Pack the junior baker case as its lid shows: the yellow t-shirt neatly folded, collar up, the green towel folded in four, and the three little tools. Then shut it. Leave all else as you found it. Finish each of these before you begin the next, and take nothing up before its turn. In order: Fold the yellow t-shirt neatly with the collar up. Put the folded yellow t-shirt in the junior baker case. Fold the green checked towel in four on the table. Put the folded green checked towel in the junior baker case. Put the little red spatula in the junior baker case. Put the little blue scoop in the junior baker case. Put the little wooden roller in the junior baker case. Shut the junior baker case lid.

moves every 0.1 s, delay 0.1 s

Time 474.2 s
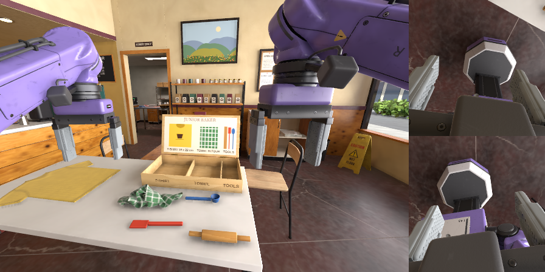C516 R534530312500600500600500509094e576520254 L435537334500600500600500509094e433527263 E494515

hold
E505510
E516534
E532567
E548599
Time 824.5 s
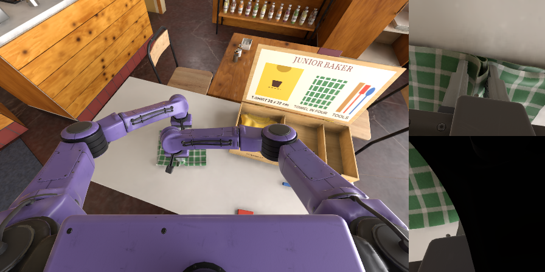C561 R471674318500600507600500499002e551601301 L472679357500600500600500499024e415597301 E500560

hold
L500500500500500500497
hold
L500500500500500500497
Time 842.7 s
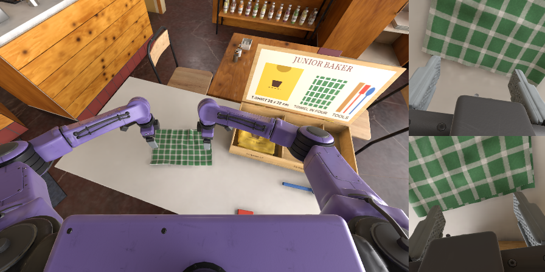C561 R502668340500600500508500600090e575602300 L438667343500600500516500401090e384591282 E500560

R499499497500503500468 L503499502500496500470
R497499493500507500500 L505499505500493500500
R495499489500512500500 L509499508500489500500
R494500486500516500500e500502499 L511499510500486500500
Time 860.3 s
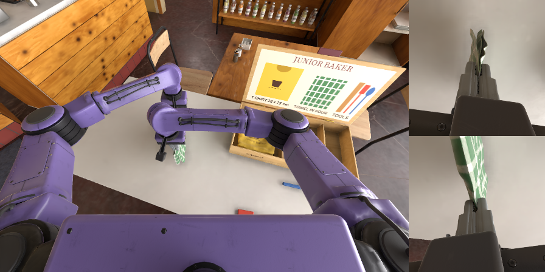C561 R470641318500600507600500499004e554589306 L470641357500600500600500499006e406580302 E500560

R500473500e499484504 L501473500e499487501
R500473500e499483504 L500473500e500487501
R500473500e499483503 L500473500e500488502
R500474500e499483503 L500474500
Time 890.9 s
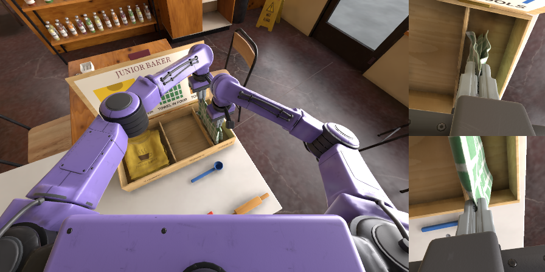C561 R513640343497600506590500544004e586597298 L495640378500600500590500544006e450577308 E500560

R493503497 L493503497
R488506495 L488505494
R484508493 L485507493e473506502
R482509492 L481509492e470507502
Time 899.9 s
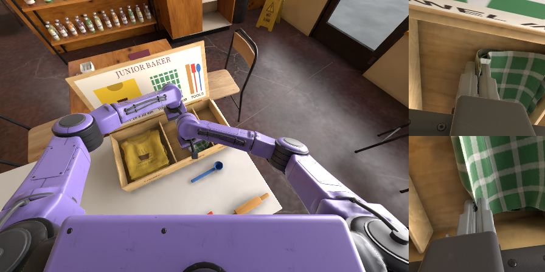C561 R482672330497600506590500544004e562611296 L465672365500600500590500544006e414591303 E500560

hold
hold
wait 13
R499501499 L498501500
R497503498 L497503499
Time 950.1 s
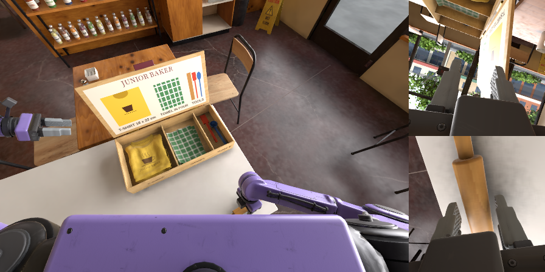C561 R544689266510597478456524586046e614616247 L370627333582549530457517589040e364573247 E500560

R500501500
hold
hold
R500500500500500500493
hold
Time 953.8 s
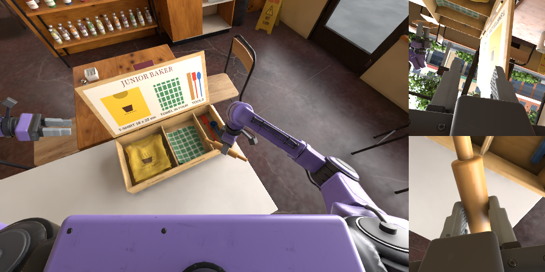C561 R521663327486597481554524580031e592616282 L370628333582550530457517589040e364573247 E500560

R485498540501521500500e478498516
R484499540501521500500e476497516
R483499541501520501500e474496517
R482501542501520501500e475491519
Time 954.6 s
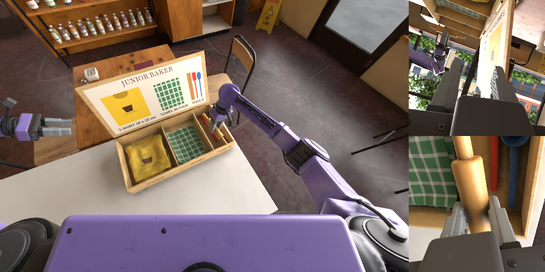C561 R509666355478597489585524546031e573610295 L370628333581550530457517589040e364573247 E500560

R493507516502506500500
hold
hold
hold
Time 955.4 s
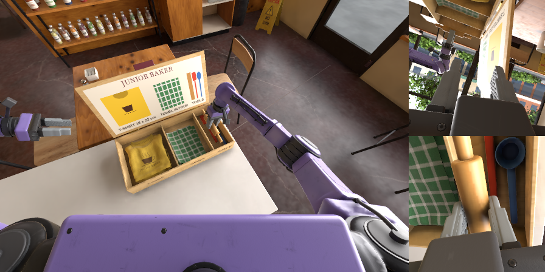C561 R507668359478597491588524542031e569610296 L370627333582549530457517589040e364573247 E500560

R499516500
R499520500
R498522500499500500500
R498522500e487505497
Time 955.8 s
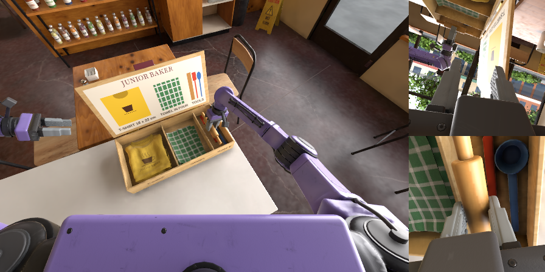C561 R507675360478597491588524542031e566611296 L370627333582550530457517589040e364573247 E500560

R498521500
R499521499
R499519500
R499516500
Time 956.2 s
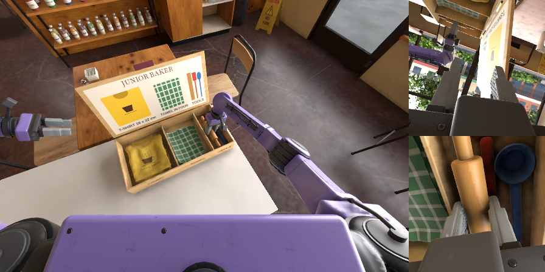C561 R506683359478597490588524542031e562612295 L370628333582549530457517589040e364573247 E500560

R499512500
R500507500
hold
hold
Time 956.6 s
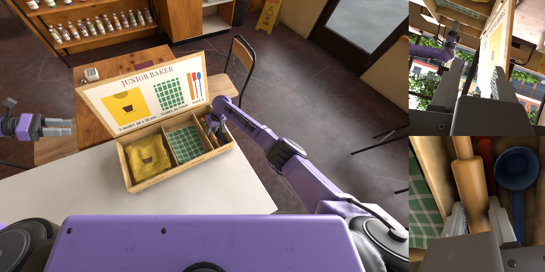C561 R506686360478597491587524542031e561612296 L370628333582549530457517589040e364573248 E500560

hold
R501504499500500500510
R501504499500500500504
hold
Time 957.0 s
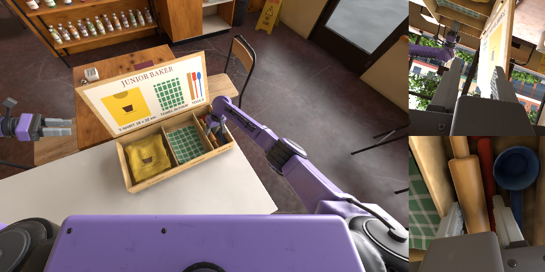C561 R506686359478597491587524542035e561612295 L370628333582549530457517589040e364573247 E500560

hold
hold
hold
hold
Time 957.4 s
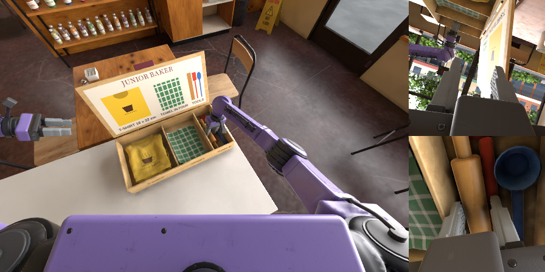C561 R506686360478597491587524542035e561612295 L370628333582549530457517589040e364573247 E500560

hold
hold
hold
hold
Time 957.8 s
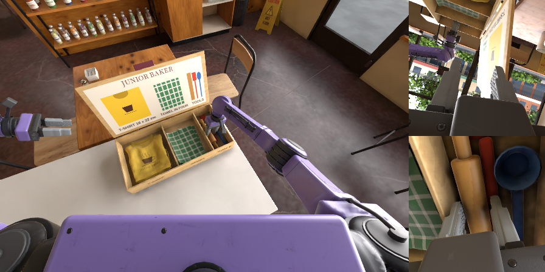C561 R506686360478597491587524542035e561612295 L370628333582549530457517589040e364573247 E500560

hold
hold
hold
hold
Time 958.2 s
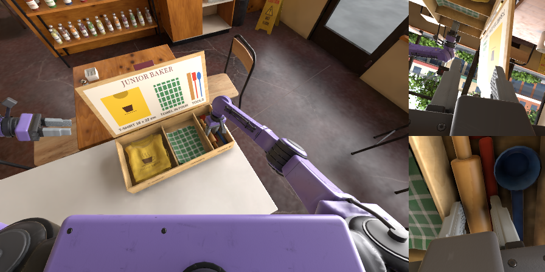C561 R506686360478597491587524542035e561612295 L370628333582549530457517589040e364573247 E500560

hold
hold
hold
hold
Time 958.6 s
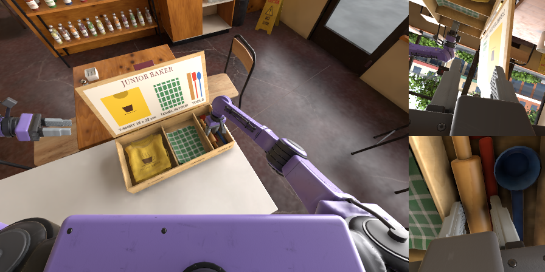C561 R506686360478597491587524542035e561612295 L370628333582549530457517589040e364573247 E500560

hold
hold
hold
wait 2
R501498501
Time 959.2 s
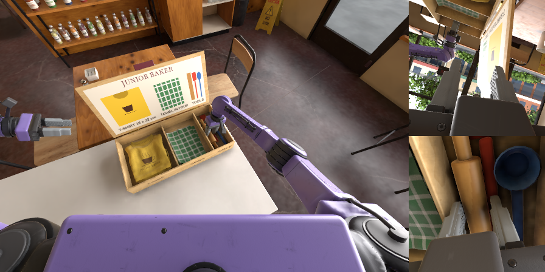C561 R506686360478597491587524542035e561612295 L370628333582549530457517589040e364573247 E500560

R502493501
R503487502
R504482501
R505478501e510499500
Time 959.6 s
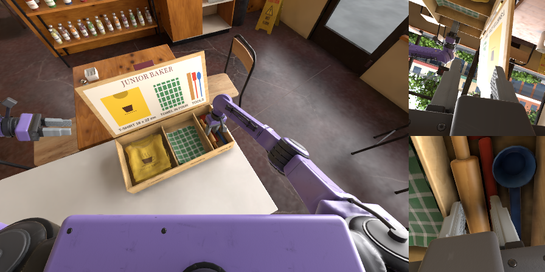C561 R507682360478597491588524542035e563612295 L370628333582549530457517589040e364573247 E500560

R505477501
R506476501
R506476500
R506477500
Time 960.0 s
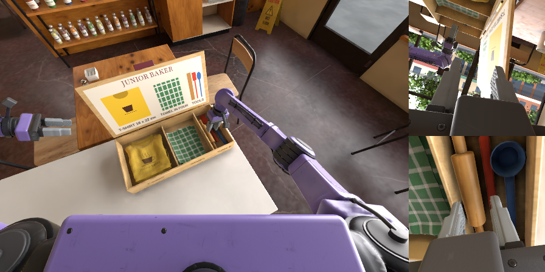C561 R509674360478597491588524542035e567611296 L370628333582549530457517589040e364573247 E500560

R505480499
R505483499e507498500
R504487499
hold
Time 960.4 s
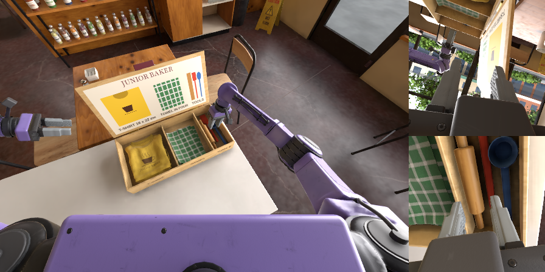C561 R510667360478597491587524542035e571610296 L370628333582549530457517589040e364573247 E500560

R501497499
hold
hold
R500500500
R501499499500500500525
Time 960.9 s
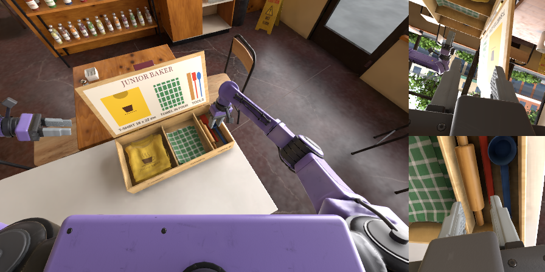C561 R511667360478597491587524542035e571609296 L370628333582549530457517589040e364573247 E500560

R505496495500499500500
R512491490501499499500
R520485483501498499500
R527481477501497498500e537502487
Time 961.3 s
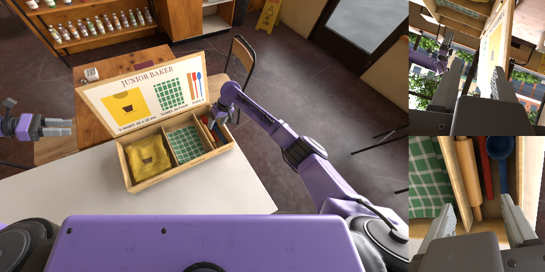C561 R514664357479597492587523543060e577610294 L370628333582549530457517589040e365573247 E500560

R533481472501495498500e541501483
R536484469502495498500e543500480
R538488467501494498500e544497477
R538491466501494498500e543496474
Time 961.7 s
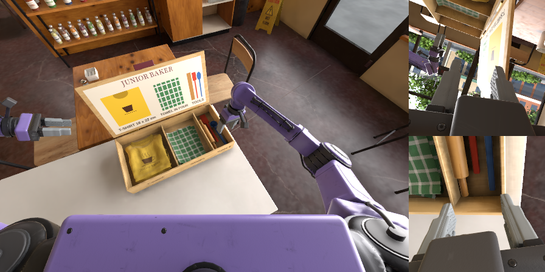C561 R526658346481598493585519549060e592610287 L370628333582549530457517589040e364573247 E500560

R539493465501494498500e544489474
R540494465501494498500e545482473
R540495464501494498500e544480471
R540496464501494498500e540481467
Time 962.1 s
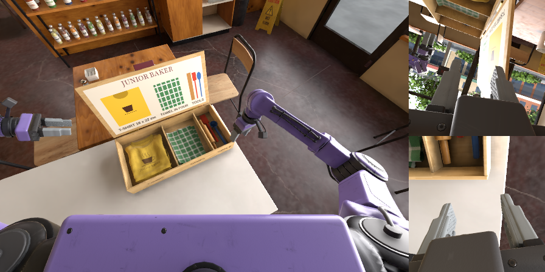C561 R540655334484599494582516556060e608605277 L370628333582549530457517589040e364573247 E500560

R539497464501494498500e537480466
R536498467501494498500e534474468
R530499472500495499500
R523499479500497499500
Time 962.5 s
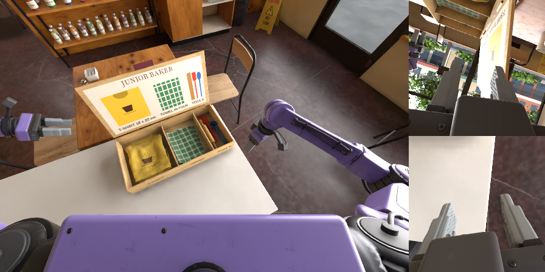C561 R553654322487599495578513561060e620596266 L370627333582549530457517589040e364573247 E500560

R514500487
hold
hold
R501500500
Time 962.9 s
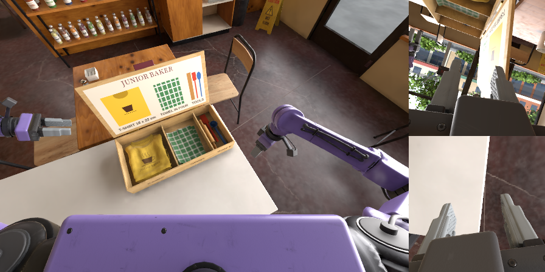C561 R556654318487599495577513562060e623594262 L370627333582549530457517589040e364573247 E500560

R501500500500499500500
hold
R500500500
L500500501
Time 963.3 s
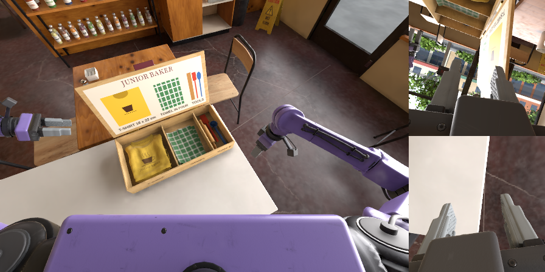C561 R556654318487599495577513563060e623593262 L370627333582549530457517589040e364573247 E500560

L500499505499500500500
L501497511499500499500
L502495518498500499500
L503494523498500499500
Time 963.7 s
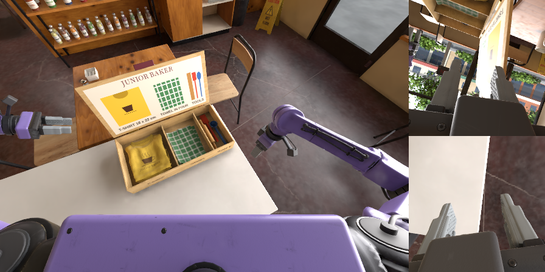C561 R556654318487599495577513563060e623594263 L370627336582549529457518589040e365574251 E500560

L504491526498500499500
L504489528498500499500e508508527
L505487528497500499500
L505487527
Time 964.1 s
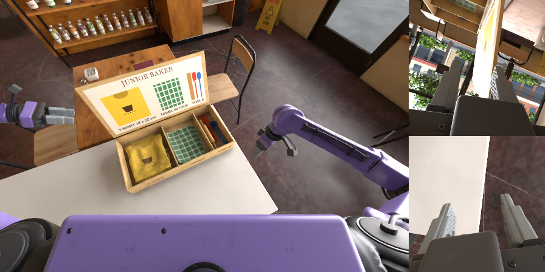C561 R556654318487599495577513563060e623594262 L371623346583549528458522588040e368576260 E500560

L505485526498500499500
L505484523
L504486518499500499500
L503489513
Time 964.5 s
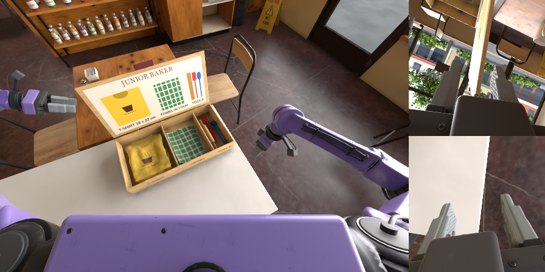C561 R556654318487599495577513563060e623594262 L373618354583549526458524588040e371576269 E500560

L502493508
hold
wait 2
L502499501
L505500502
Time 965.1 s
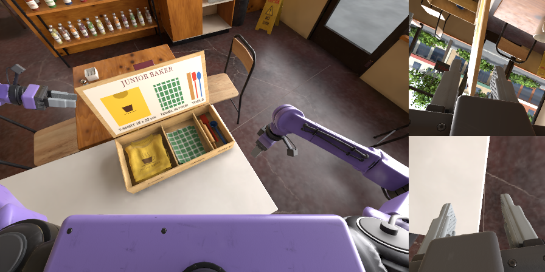C561 R556654318487599495577513563060e623594262 L374616356583548526458524587040e373576272 E500560

L508500504
L510500505
L512500506
L513500506
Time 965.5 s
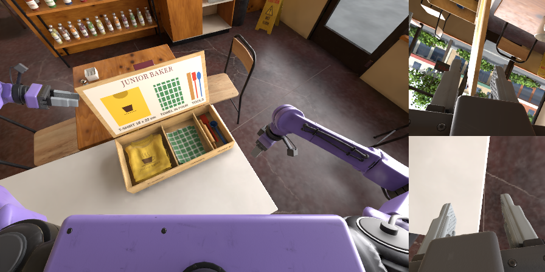C561 R556654318487599495577513563060e623594262 L376616357583548526458524587040e372576271 E500560

L513500506
L512500505
L510500505
L507499504
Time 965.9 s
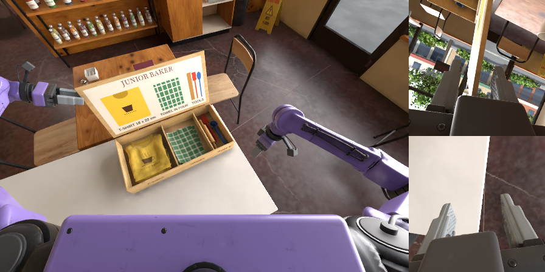C561 R556654318487599495577513563060e623594262 L381616360583548526458524588040e372576271 E500560

L504500502
hold
hold
hold
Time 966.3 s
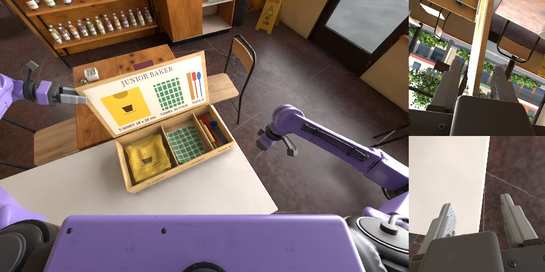C561 R556654318487599495577513563060e623594262 L382616360583548526458524587040e372576271 E500560

L500499500500500500473
hold
hold
hold
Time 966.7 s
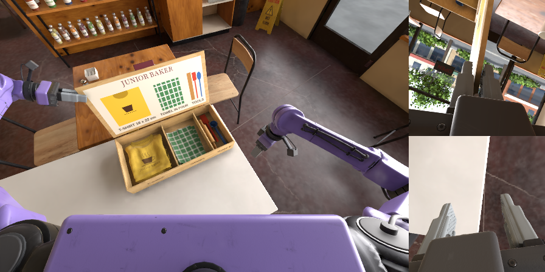C561 R556654318487599495577513563060e623594262 L382616360583548526458524587013e372576271 E500560

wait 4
L502500500
hold
hold
hold
L502498496502500501500
L504497492504499501500
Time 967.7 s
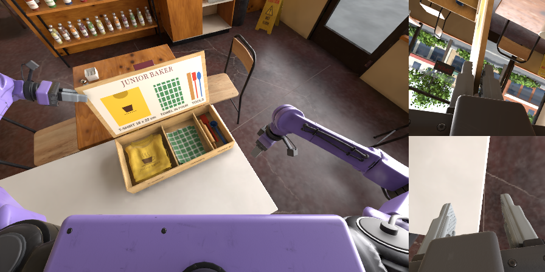C561 R556654318487599495577513563060e623594262 L383616360583548526458524587013e372575270 E500560

L506496486507499501500
L508495482510499501500
L510496478512500501500
L511496477514500501500
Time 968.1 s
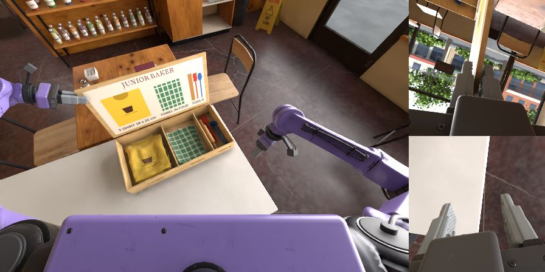C561 R556654318487599495577513563060e623594262 L385615356582547532457516589013e367574258 E500560

L511497476514500501500
L511498476514500501500
L511499476514500501500
L511501476514501501500
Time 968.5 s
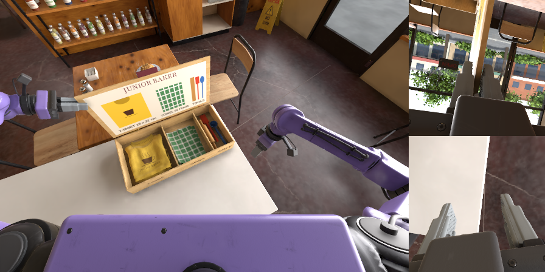C561 R556654318487599495577513563060e623594262 L389614347582542540456499590013e364571245 E500560

L511501477514501501500
L511502477513501502500
L512503477513501502500e502492474
L512504477513501501500e502491476
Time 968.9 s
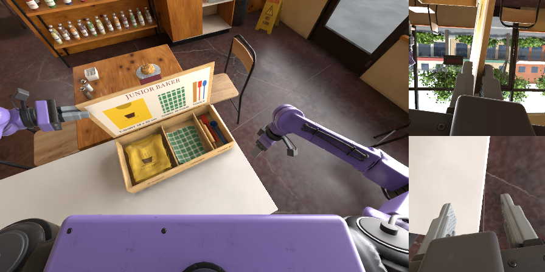C561 R556654318487599495577513563060e623593262 L393614339581536546457483589013e364569234 E500560

L511506477514501501500
L511507477514501501500
L511508477513502502500
L511508478513502502500
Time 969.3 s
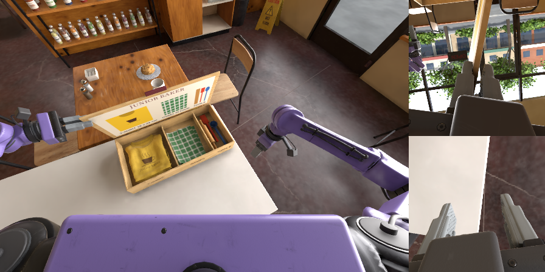C561 R556655318487599495577513563060e623594262 L397617331581529551459467585013e364567226 E500560

L510509478513502502500
L510511479513502502500
L510512479513502502500
L510513479513502503500
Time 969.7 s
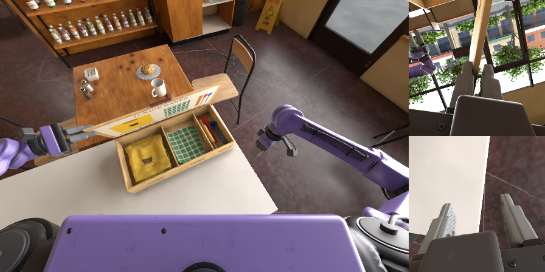C561 R556654318487599495577513563060e623594262 L401621323581523553462453579013e365567220 E500560

L510513480512502504500
L510514480512501505500
L509515481512501505500
L509516481512501505500
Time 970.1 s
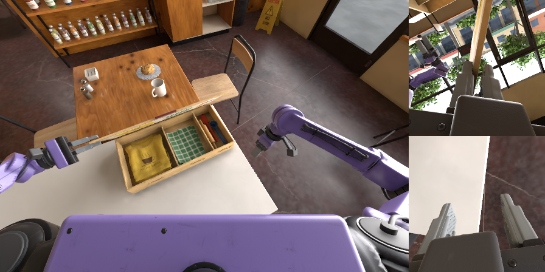C561 R556654318487599495577513563060e623594262 L404625315581518555466439571013e367568216 E500560

L509517482512501505500
L508518483512501505500
L508519484512501505500e500504500
L508520484512502505500
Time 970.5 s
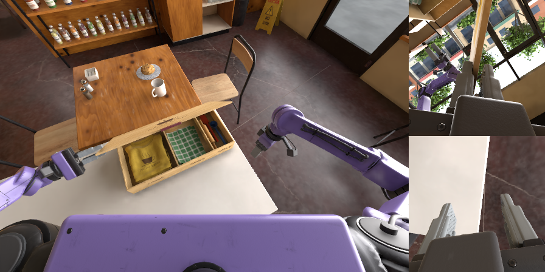C561 R556654319487599495577513563060e623594263 L407632309581515557470427561013e367570214 E500560

L508520485511502505500
L507521486512501505500
L506521487512501505500
L506522487512501505500
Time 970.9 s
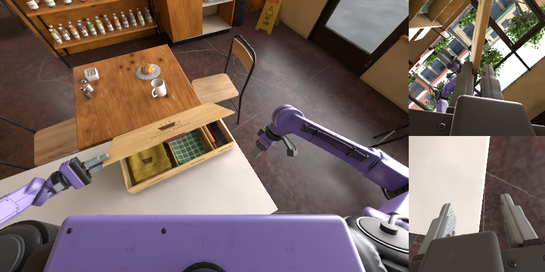C561 R556655318487599495577513563060e623594262 L410639303581511557476417550014e367572215 E500560

L506523488511501505500
L505523489511501505500
L505524490512501506500
L505524490512501506500
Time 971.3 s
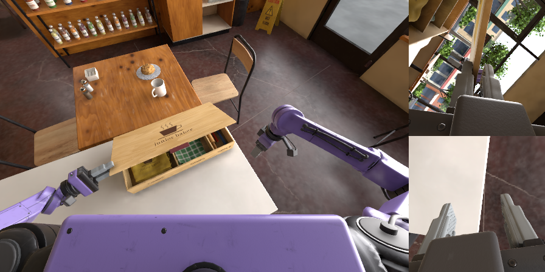C561 R556654318487599495577513563060e623594262 L412647299581507558482409537013e366576219 E500560

L505525491512501506500
L504524492511501505500
L503523494511500506500
L502522495510500506500
